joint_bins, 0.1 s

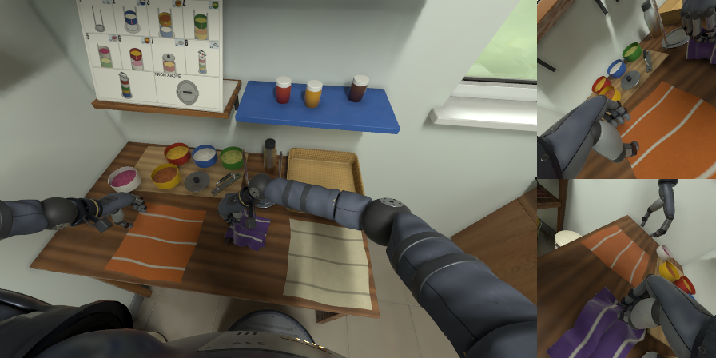R joints 57 -1 -93 65 80 -42 -33, 440 181 83, 0 0 -100, -6 100 0, 0, tips 15 36 126, 22 51 126, 3 51 126, -12 47 122, -28 49 109. L joints -14 96 -37 104 43 -4 43, 386 487 132, 0 0 -100, -98 20 0, 42, tips 15 -18 124, 21 -75 125, 4 -76 126, -12 -76 122, -27 -78 110. Torso joints 847. Base. Head 8 52. Camera 125 10 751, 61 9 -79, 14 -99 0

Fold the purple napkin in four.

133 128 127 133 127 126 135 0 128 128 128 128 128 128 128 128 128 128 128 128 128 128 128 128 128 128 128 128 128 128 112 128 128 128 128 128 128 128 128 128 128 128 128 128 128 128 128 128 128 128 128 128
